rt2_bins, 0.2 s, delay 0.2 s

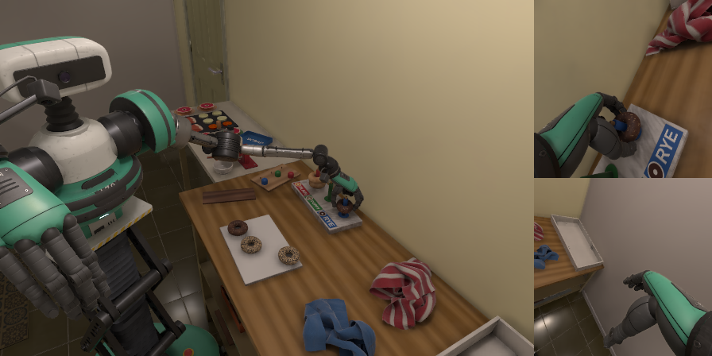R 448 -262 537, 0 0 -100, 100 0 0, 96, tips 15 -12 123, 21 106 124, 4 106 125, -13 107 122, -28 104 102. L 513 621 74, 0 2 -100, -93 -37 -1, 57, tips 15 -12 125, 23 -83 126, 6 -85 126, -10 -42 59, -22 -41 54. Base. Camera 785 -367 841, -44 71 -55, 85 53 0

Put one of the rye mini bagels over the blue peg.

0 128 128 128 128 128 128 0 128 128 128 128 128 128 128 128 128 128 128 128 128 128 128 128 128 124 128 128 128 146 128 128 128 128 128 128 128 128 128 128 128 128 128 128 128 128 128 128
